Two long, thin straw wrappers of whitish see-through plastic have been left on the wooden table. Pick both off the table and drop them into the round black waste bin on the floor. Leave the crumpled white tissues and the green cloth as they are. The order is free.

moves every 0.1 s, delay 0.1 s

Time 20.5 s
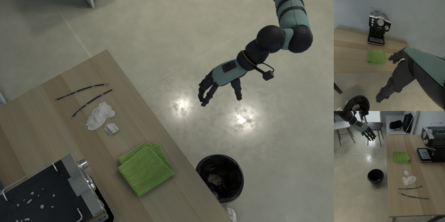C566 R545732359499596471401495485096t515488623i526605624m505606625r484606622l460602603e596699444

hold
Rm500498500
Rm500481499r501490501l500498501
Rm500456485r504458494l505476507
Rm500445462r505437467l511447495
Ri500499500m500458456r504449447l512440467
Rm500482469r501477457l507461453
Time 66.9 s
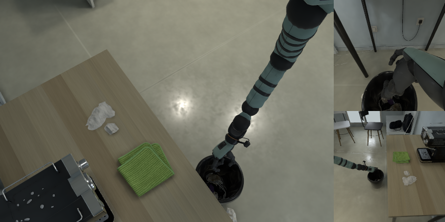C566 R569867341519579442406499467029t515516609i524576610m505544574r489540566l473537559e621773433

R500467499
R500486498
hold
R499500499499500500500
hold
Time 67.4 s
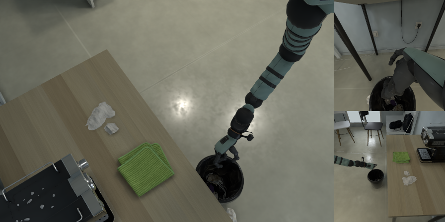C566 R569856341521577439405500468029t515516609i524576610m505544574r489540566l473537559e626771435

hold
hold
hold
hold
hold
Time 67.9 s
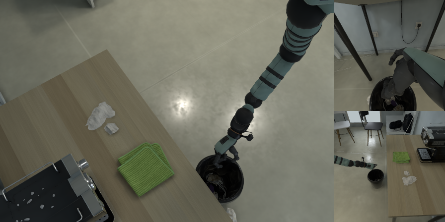C566 R569856340521576439405500468029t515516609i524576610m505544574r489540566l473537559e626771435

hold
hold
hold
hold
hold
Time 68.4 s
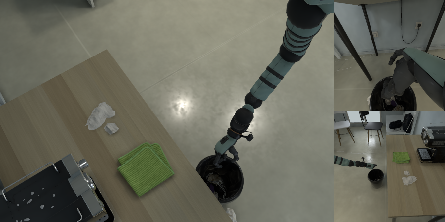C566 R569856340521576439405500468029t515516609i524576610m505544574r489540566l473537559e626771435

done
